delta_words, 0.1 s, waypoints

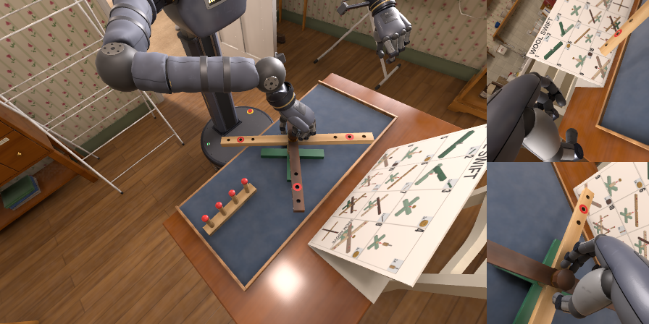R 73 525 412, -21 98 4, 96 21 -19, 37, tips 15 21 124, 24 73 126, 6 73 126, -10 41 65, -22 40 58. L 377 473 617, 25 93 -28, 1 29 96, 22, tips 16 -21 107, 17 -72 108, 6 -43 74, -10 -40 66, -22 -39 59. Base. Camera 659, -12 85 52, 99 14 0

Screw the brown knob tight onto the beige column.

R right 0 ccw 13 close 1t500500500i501499500m501499500r500500499l501500501 L down 1 tipaway 0 close 1t500500500i500500500m500500499r500500498l500500500 B500500500
